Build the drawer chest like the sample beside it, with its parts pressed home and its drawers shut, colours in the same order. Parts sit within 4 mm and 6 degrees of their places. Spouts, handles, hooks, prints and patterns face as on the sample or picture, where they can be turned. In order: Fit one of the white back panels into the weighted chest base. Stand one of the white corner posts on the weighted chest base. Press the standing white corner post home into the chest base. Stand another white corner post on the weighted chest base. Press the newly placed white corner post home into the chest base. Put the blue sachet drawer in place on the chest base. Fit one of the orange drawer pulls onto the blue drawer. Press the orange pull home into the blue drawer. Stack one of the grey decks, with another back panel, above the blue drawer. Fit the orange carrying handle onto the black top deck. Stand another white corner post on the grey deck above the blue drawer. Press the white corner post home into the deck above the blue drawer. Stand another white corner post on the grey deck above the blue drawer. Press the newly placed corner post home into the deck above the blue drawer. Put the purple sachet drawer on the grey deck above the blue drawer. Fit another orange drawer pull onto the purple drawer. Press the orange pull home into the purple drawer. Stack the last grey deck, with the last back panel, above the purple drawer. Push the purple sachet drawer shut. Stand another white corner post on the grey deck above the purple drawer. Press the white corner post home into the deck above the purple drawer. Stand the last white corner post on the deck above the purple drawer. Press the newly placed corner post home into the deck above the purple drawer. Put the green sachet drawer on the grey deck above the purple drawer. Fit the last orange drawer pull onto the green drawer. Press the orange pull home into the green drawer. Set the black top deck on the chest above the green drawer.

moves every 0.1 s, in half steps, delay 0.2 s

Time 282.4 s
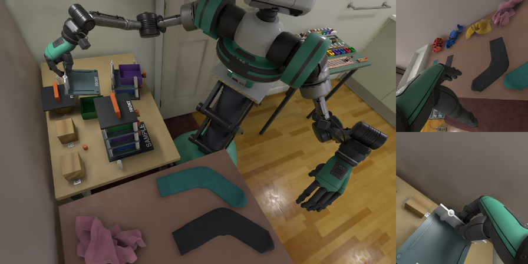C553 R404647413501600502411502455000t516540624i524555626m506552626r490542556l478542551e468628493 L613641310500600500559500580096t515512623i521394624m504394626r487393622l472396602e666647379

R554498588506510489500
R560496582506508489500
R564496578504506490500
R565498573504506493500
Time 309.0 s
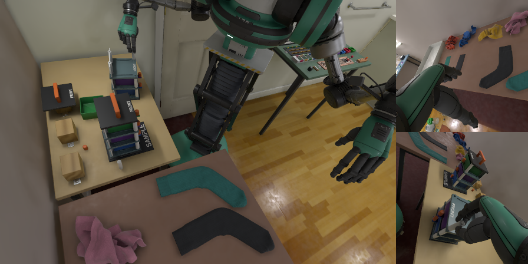C553 R452653471501600492497492400006t515537624i524558625m506558625r490543556l478542551e526618526 L618608319500600500547500588096t515512623i521394624m504394626r487393622l472396602e661613396

Rt502514495i498491497
Rt502514495
Rt502510497i499493498m500496499
R499502501t500503499i500498499m500498499
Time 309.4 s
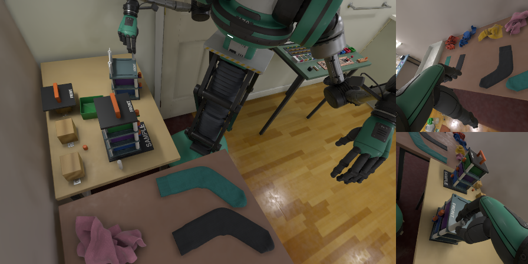C553 R452653471501600492497492400006t515537624i523558625m506558625r490543556l478542551e526618526 L618608319500600500547500588096t515512623i521394624m504394626r487393622l472396602e661613396

R499500501t500499500i500500499m500501500
R500500500t500499500i500501500
R500500500t500498500i499502500m500502500
Rt500498500i499502500m500503500
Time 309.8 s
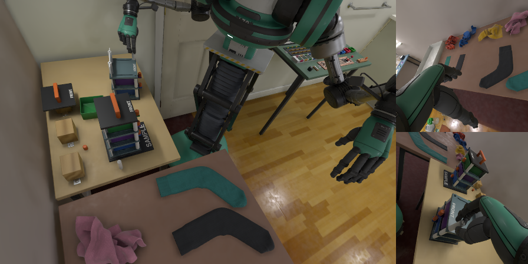C553 R452653471501600492497492400009t515536624i524560625m506559625r490543556l478542551e525617526 L618608319500600500547500588096t515512623i521394624m504394626r487393622l472396602e661613396

Rt500493500i500506500m500506500r500499501l500499501
Rt500488500i500511500m500511500r500497503
R500496500t500485500i500514500m500514500r500498506l501498505
R500482500i500509500m500510500l501499504
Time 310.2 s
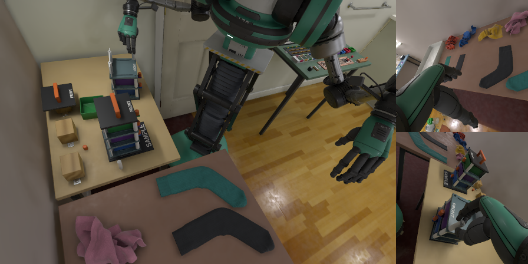C553 R452653471501600492497493400018t515531624i523564625m506564625r490542556l478542551e526617526 L618608319500600500547500588096t515512623i521394624m504394626r487393622l472396602e661613396

R497468503r500500503l501499506
R496462513503500500500i500501500r500500502l500499504
R492466523504500499500r500500502
R492480528507500499500r500500502l500500502
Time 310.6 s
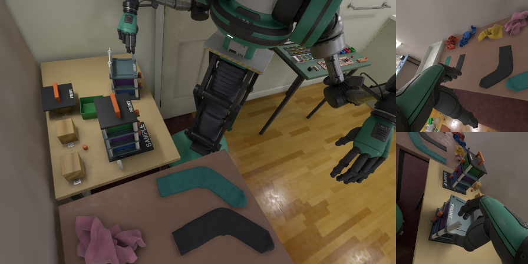C553 R451649472501600493497493400042t514518624i523575625m506576625r490540562l479540557e524616527 L618608319500600500547500588096t515512623i521394624m504394626r487393622l472396602e661613396

R493494527510500499500r500500502
R494500517r500500502
hold
Rr500500501
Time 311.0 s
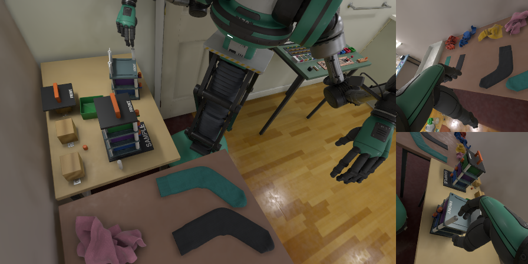C553 R450645478501600498497498400043t514518624i523576625m506576625r490540565l478539559e522614529 L618608319500600500547500588096t515512623i521394624m504394626r487393622l472396602e661613396

hold
R501502499
R503504500501500501500
R503508500
R501512499
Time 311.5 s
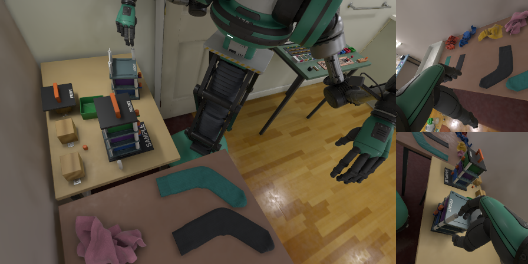C553 R450646478502600499497499400043t514518624i523576625m506576625r490540566l478539560e522614529 L618608319500600500547500588096t515512623i521394624m504394626r487393622l472396602e661613396

R500512500
R499514501
R500520503503500500500
R500524506504500499500i501502501
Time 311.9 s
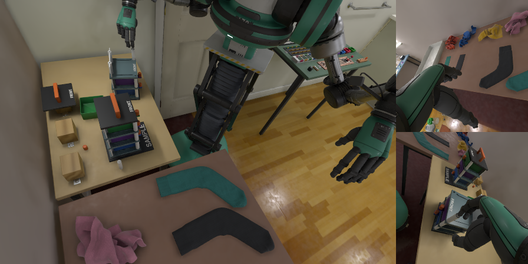C553 R450647478501600499497499400043t514518624i523575625m506576625r490540566l478539560e523615529 L618608319500600500547500588096t515512623i521394624m504394626r487393622l472396602e661613396

R500528506i501502502
R499530507506500497500i501503502
R499532507
hold
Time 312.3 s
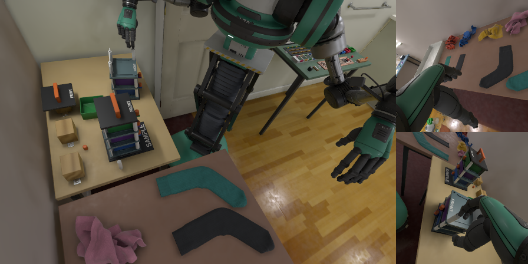C553 R451648477501600497497497400042t514518624i523574624m506576625r490540566l478539560e523615529 L619608319500600500547500588096t515512623i521394624m504394626r487393622l472396602e661613396

Ri502505503
hold
Ri502506503
hold
R497524506508500500500i502507502
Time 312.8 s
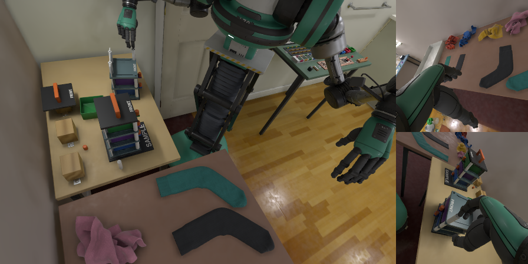C553 R451648477501600497497497400042t514518624i523574625m506576625r490540566l478539560e523615529 L619608319500600500547500588096t515512623i521394624m504394626r487393622l472396602e661613396

R496514504
R496508501i502507502
R499500499506500500500
R500484497
R496468490503500503500
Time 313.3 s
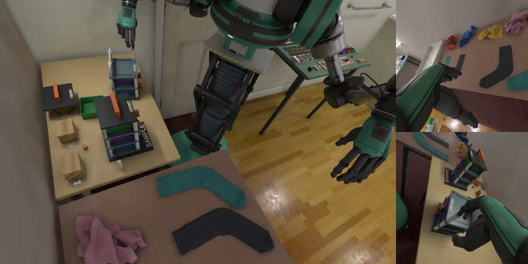C553 R450647478502600498497498400043t514518624i524576626m506576625r490540566l478539560e523615529 L618608319500600500547500588096t515512623i521394624m504394626r487393622l472396602e661613396

R482462467503504503500i499498499
R465468442500508503500i498496498
R450480422499510501500i499496498
R446490412500512503500
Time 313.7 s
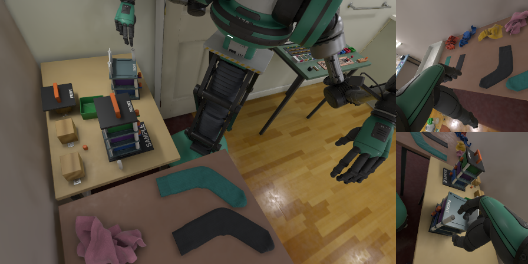C553 R447641473500600499495499400045t514518624i525579626m506576625r490540566l478539560e516615529 L618608319500600500547500588096t515512623i521394624m504394626r487393622l472396602e661613396

R450496405499516504500i500499500
R457496401499518504500e436518462
R469492398499520507500
R477490395499524507500
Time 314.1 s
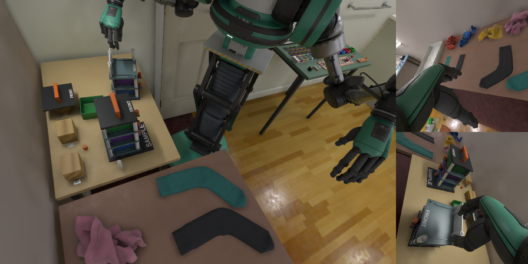C553 R436639454499600499485499401044t514518624i524576625m506576625r490540566l478539560e499618523 L618608319500600500547500588096t515512623i521394624m504394626r487393622l472396602e661613396

R487490394499526507500
R494488393499528507500
R504486391499530507500
R514486393501530507500
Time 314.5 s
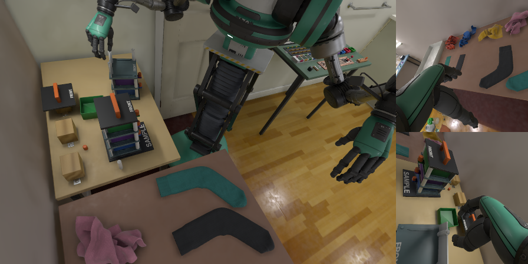C553 R432638432495600501468499405043t514518624i524576625m506576625r490540566l478539560e487620514 L618608319500600500547500588096t515512623i521394624m504394626r487393622l472396602e661613396

R521484394501530507500e455512421
R524484394500530508500
R528486392500530506500
R531488395501528504500
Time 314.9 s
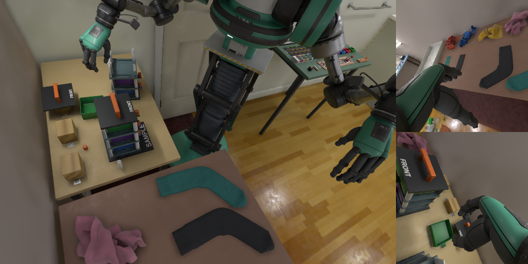C553 R434634409490599504448498414043t514518624i524576625m506576625r490540566l478539560e477622497 L618608319500600500547500588096t515512623i521394624m504394626r487393622l472396602e661613396

R532490397501526504500
R535494397503524506500
R539494398503522506500
R541494400501520504500
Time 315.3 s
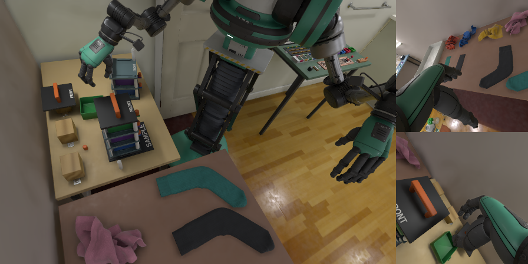C553 R441632386488599508432498427043t514518624i524576625m506576625r490540566l478539560e473622473 L618608319500600500547500588096t515512623i521394624m504394626r487393622l472396602e661613396

R544498400500518503500
R545502401501516501500
R544512405503514503500
R544528411501512501500
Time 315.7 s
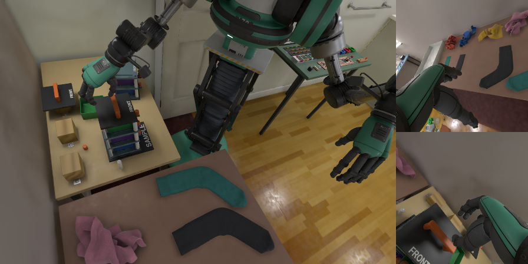C553 R450631364487598513422497437043t514518624i524576625m506576625r490540566l478539560e478619449 L618608319500600500547500588096t515512623i521394624m504394626r487393622l472396602e661613396

R538554425501510501500e525478443
R528578441500508500500e518484465
R517596463499506501500
R510604479
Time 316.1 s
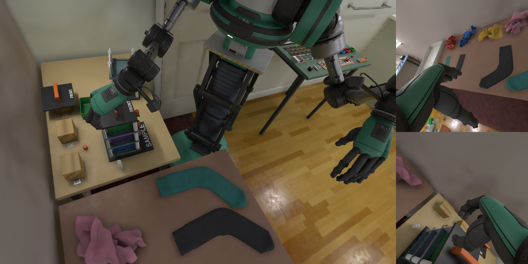C553 R459639346486598516417498445043t515518624i524576625m506576625r490540566l478539560e484615435 L618608319500600500547500588096t515512623i521394624m504394626r487393622l472396602e661613396

R504610493
R501608499499500499500
R500602503
R500588503
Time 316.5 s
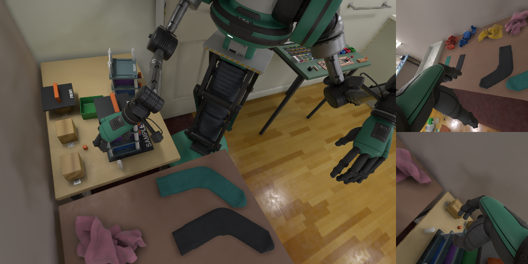C553 R461661342486598516416497446043t515518624i524576625m506576625r490540566l478539560e489617434 L618608319500600500547500588096t515512623i521394624m504394626r487393622l472396602e661613396

R499570501
R500554503
R500530503
hold
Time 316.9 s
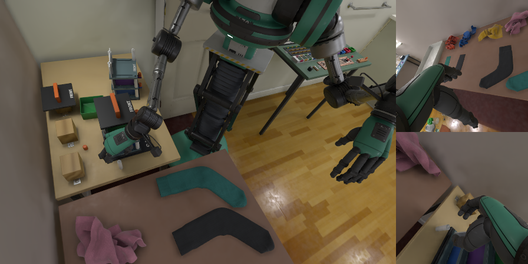C553 R461678342486598516416497446043t515518624i524576625m506576625r490540566l478539560e493617433 L618608319500600500547500588096t515512623i521394624m504394626r487393622l472396602e661613396

R500500500
hold
hold
R497508500t501502500i500497500m500498500
R496518501501500499500t501508500i500492500m500492500
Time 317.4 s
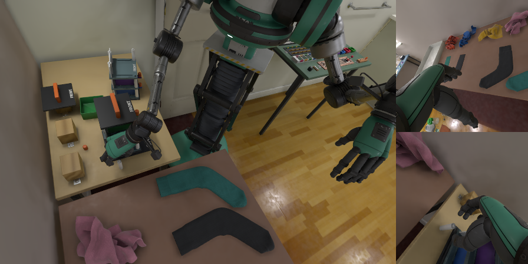C553 R461681342486598516416497446043t514518624i524576625m506576625r490540566l478539560e493618433 L618608319500600500547500588096t515512623i521394624m504394626r487393622l472396602e661613396

R497526500t500511500i500488500m500488500
R500530500t500510500i500488500m500488500
R501528499t500509500i500489500m500488500
R500522500t500509501i500495500m500495500
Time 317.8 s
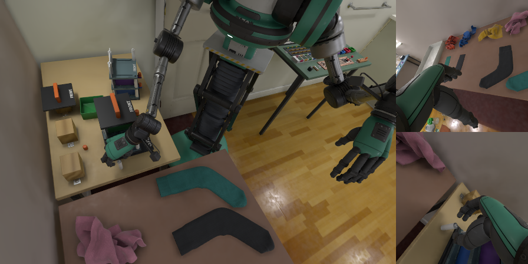C553 R461685342487598517416498446025t515526624i524566625m506567625r490540566l478539560e494617431 L618608319500600500547500588096t515512623i521394624m504394626r487393622l472396602e661613396

R500512500t500502501i500499500m500499500
R500506500t500503499i499496499m500497499r500500499l500500499
Rt501508497i499493498m500493498r500500497l500500497
Rt501515494i498489497m499490496l501500497
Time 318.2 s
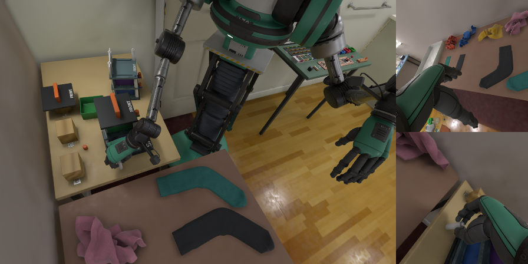C553 R461689342487598517416498446011t515533625i524560625m506560625r490540566l478539560e495616429 L618608319500600500547500588096t515512623i521394624m504394626r487393622l472396602e661613396

Ri499492498m499492497r500500497
Rr500500497l501501498
Rt501513496l501500498
Rr500500497l500500498
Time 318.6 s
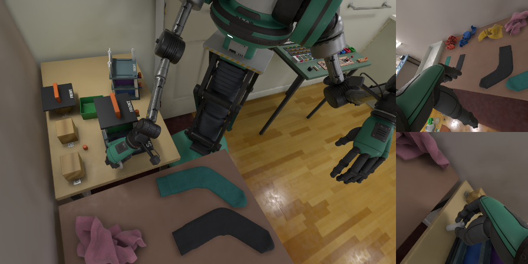C553 R461689342487598517416498446006t515535623i524556625m506556625r490540562l479540557e495616429 L618608319500600500547500588096t515512623i521394624m504394626r487393622l472396602e661613396

Rl500500498
Rr500501497l500500498
hold
Rt501512497m500494498l500501498
R500496500t501511497i498494498r499501498
R500476500t501510497
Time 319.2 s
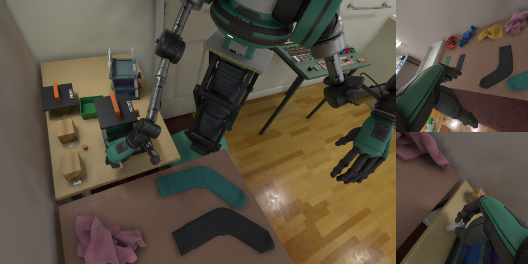C553 R461689342487598517416498446006t515535624i524556625m506556625r490541558l479540553e495616429 L618608319500600500547500588096t515512623i521394624m504394626r487393622l472396602e661613396

R500450500t501509497i499495498m500495497r500501499l500501499
R500424500t501507498i499496499m500496498r500502499
R500408503t500506498m500497499e473502518
R499396501i499497499e472496511
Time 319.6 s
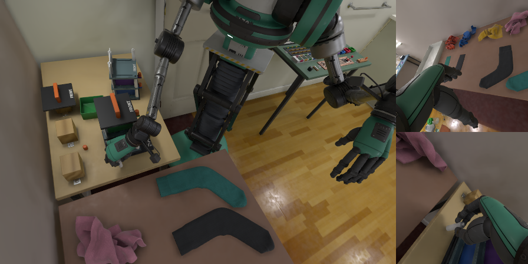C553 R461682342487598516416498446007t515534624i524555625m506556625r490542556l478541551e493617432 L618608319500600500547500588096t515512623i521394624m504394626r487393622l472396602e661613396

R499392501t500506498e476492504
R499390501r500500501e480488497
R497388503500498500500e480484494
R496388504500494500500t501508498m500497498e477482494
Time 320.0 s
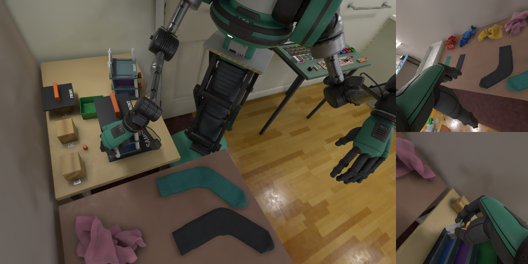C553 R460660342487598516416498446007t515534624i524556625m506556625r490543556l478542551e487616434 L618608319500600500547500588096t515512623i521394624m504394626r487393622l472396602e661613396

R494390511501490501500i499496499m500496498e475482497
R487396521501482501500i499496498r500500499e467486510
R482406530500474503500t500509497i499495498
R477434537500466506500
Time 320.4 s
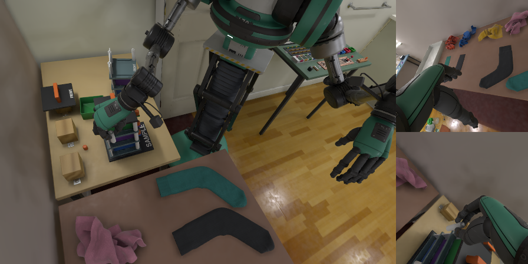C553 R459636344485598515419497441007t515534624i524556626m506556625r490543557l478542551e482613435 L618608319500600500547500588096t515512623i521394624m504394626r487393622l472396602e661613396

R477464542500462506500
R476484547500462503500t501510497i499495498m500495498
R476494552500464503500t501511497i499494498
R477498557500462503500m500494497
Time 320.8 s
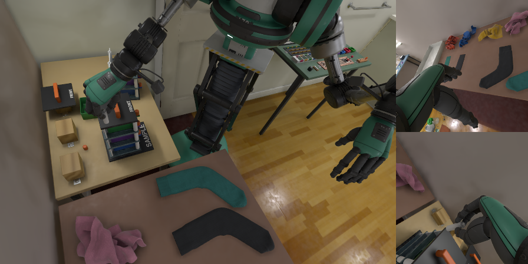C553 R454624352479597510437494423007t515534624i524556625m506556625r490543556l478542551e473614446 L618608319500600500547500588096t515512623i521394624m504394626r487393622l472396602e661613396

R477498562499462501500
R479498569499462501500t501510497
R480498576499462501500
R482500586499462501500t501509497i498495498m500495498
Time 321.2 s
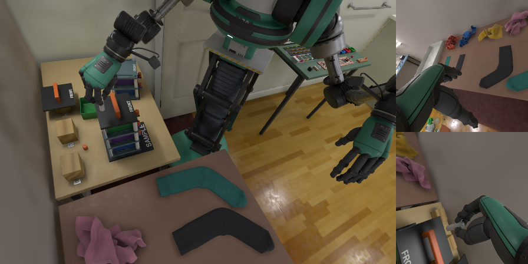C553 R449624364475597502461492408006t515534624i524555625m506556625r490543556l478542551e466616465 L618608319500600500547500588096t515512623i521394624m504394626r487393622l472396602e661613396

R482502595500462500500t500508497m500496498
R483502602499462499500t500509497
R486502605499464499500t501510497
R492504602501464499500t501513496i499494498m499494497
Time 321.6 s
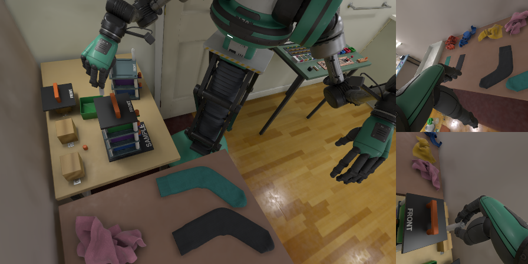C553 R445624383475596493488490401007t515534624i523555625m507556625r490543556l478542551e463612491 L618608319500600500547500588096t515512623i521394624m504394626r487393622l472396602e661613396

R494504596503462497500t501514496e541496583
R497506588503462497500e545506562
R500506579503464497500i498493497
R504508569503464497500t501512496
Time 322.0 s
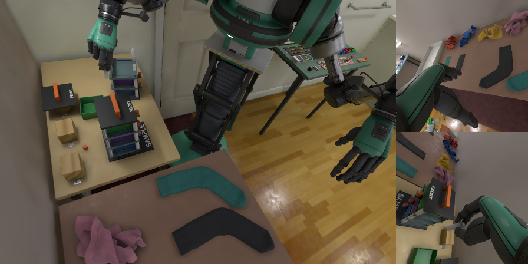C553 R443624405478597486516489402006t515534624i524555625m506556625r490543556l478542551e471610510 L618608319500600500547500588096t515512623i521394624m504394626r487393622l472396602e661613396

R507506564504462499500t501511497i498494498
R509508557506462497500
R511508551506464497500
R514506545506464497500
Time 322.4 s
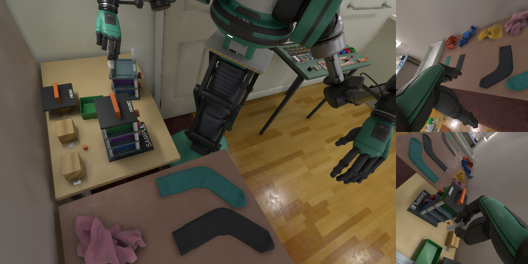C553 R445625419483597481543490410006t515534624i523556625m506556625r490543556l478542551e476610517 L618608319500600500547500588096t515512623i521394624m504394626r487393622l472396602e661613396

R517506542506462497500t501509497i499494498m500495498
R518506538506462497500t500508497i499495498m500496498
R518506535506464497500
R520508534504464499500
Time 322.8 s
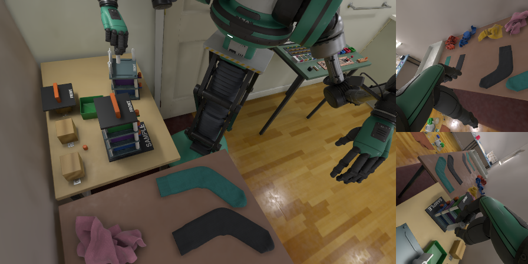C553 R449626428489597479566492425007t515534624i523555625m506556625r490543556l478542551e477609519 L618608319500600500547500588096t515512623i521394624m504394626r487393622l472396602e661613396

R521508532506462500500t501511497i499494498m500495498
R521512530506462500500t501513496m500494498
R523520528506462500500t501514496
R523538528506464500500t501513496i499493497m500494497e496484513
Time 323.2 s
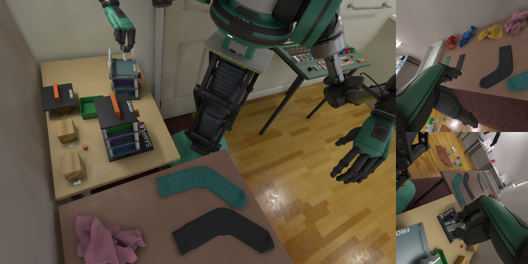C553 R454627435495598480584494446007t515534624i523555625m506556625r490543556l478542551e476607519 L618608319500600500547500588096t515512623i521394624m504394626r487393622l472396602e661613396

R520554525504466501500t501511497e494470523
R514570517503476500500t501510497i499494498e499480518
R507574507t501509497m500495498e506496508
R503568503500498500500i498495498
